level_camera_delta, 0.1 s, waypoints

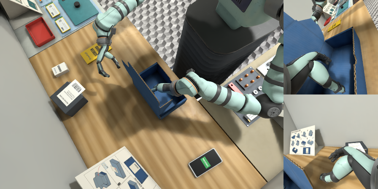R -165 706 352, 58 52 -63, -74 0 -68, 48, tips 13 9 104, 18 70 106, 3 69 105. L 58 783 271, 1 100 0, 98 -1 -18, 75, tips 12 4 104, 18 -83 105, 3 -83 105. Base. Camera 841, -5 95 32, 100 5 0

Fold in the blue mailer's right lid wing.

R517504483501492501499t501499500i500500500m500500500 L499528499501499501500t500500500i500500500m500500500 B500500500
